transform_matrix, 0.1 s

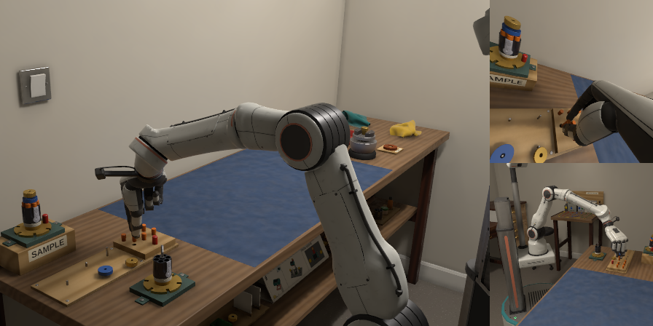R 526 -531 72, 1 -4 -100, 27 -96 4, 0, tips 21 52 176, 23 81 178, 9 62 98, -14 57 87, -30 57 78. Base. Camera 380 789 703, -9 -94 -33, -100 8 3
matrix: 0.963 0.269 0.011 0.526 0.269 -0.962 -0.037 -0.531 0.000 0.038 -0.999 0.072; gripper: 0.000; thumb: 0.021 0.052 0.176; index: 0.023 0.081 0.178; middle: 0.009 0.062 0.098; ring: -0.014 0.057 0.087; little: -0.030 0.057 0.078
base: 0.000 0.000 0.000

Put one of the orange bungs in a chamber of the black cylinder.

matrix: 0.963 0.271 0.009 0.514 0.271 -0.962 -0.038 -0.499 -0.002 0.039 -0.999 0.102; thumb: 0.022 0.058 0.175; index: 0.024 0.076 0.176; middle: 0.009 0.062 0.094; ring: -0.014 0.058 0.083; little: -0.030 0.058 0.075
